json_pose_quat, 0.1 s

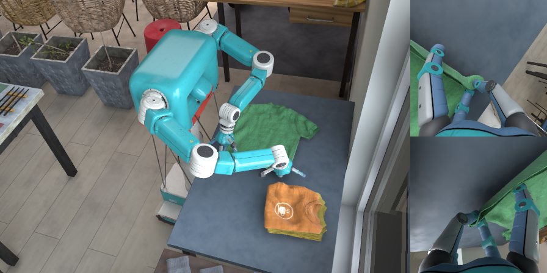R 553 -161 33, 2 40 -92, -1 92 40, 0, tips 0 -5 124, 76 0 121, 0 3 127, -84 0 118. L 272 -169 34, -10 -37 -92, 1 -93 37, 0, tips 0 -7 119, 76 0 121, 0 -12 126, -77 0 121. Base. Camera 791 -1125 1369, -35 57 -74, 91 41 -12
{"right": {"position": [0.553, -0.161, 0.033], "rotation": [0.009, -0.002, 0.979, 0.206], "gripper": 0.000, "thumb": [0.000, -0.005, 0.124], "index": [0.076, 0.000, 0.121], "middle": [0.000, 0.003, 0.127], "ring": [-0.084, 0.000, 0.118]}, "left": {"position": [0.272, -0.169, 0.034], "rotation": [0.190, 0.981, -0.004, -0.048], "gripper": 0.000, "thumb": [0.000, -0.007, 0.119], "index": [0.076, 0.000, 0.121], "middle": [0.000, -0.012, 0.126], "ring": [-0.077, 0.000, 0.121]}, "base": [0.000, 0.000, 0.000]}

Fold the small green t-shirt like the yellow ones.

{"right": {"position": [0.552, -0.162, 0.031], "rotation": [0.008, -0.003, 0.982, 0.186], "gripper": 0.002, "thumb": [0.000, -0.018, 0.122], "index": [0.091, 0.000, 0.113], "middle": [0.000, 0.012, 0.121], "ring": [-0.092, 0.000, 0.113]}, "left": {"position": [0.272, -0.170, 0.031], "rotation": [0.185, 0.982, -0.004, -0.044], "gripper": 0.012, "thumb": [0.000, 0.018, 0.122], "index": [0.092, 0.000, 0.112], "middle": [0.000, -0.017, 0.122], "ring": [-0.091, 0.000, 0.112]}}
